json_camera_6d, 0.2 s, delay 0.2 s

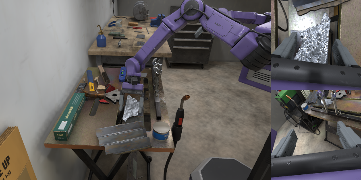R 395 -316 1114, -62 67 -40, -66 -17 73, 94. L -22 90 919, -10 99 1, -99 -10 13, 82. Camera 567, 3 -86 -51
{"right": {"position": [0.395, -0.316, 1.114], "rotation": [-0.427, -0.722, -0.545, -0.658, -0.166, 0.735], "gripper": 0.094}, "left": {"position": [-0.022, 0.090, 0.919], "rotation": [-0.128, -0.001, -0.992, -0.987, -0.103, 0.128], "gripper": 0.082}}

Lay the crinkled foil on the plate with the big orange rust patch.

{"right": {"position": [0.395, -0.316, 1.114], "rotation": [-0.427, -0.722, -0.545, -0.658, -0.165, 0.735], "gripper": 0.094}, "left": {"position": [-0.026, 0.047, 0.931], "rotation": [-0.167, -0.005, -0.986, -0.977, -0.137, 0.167], "gripper": 0.082}}
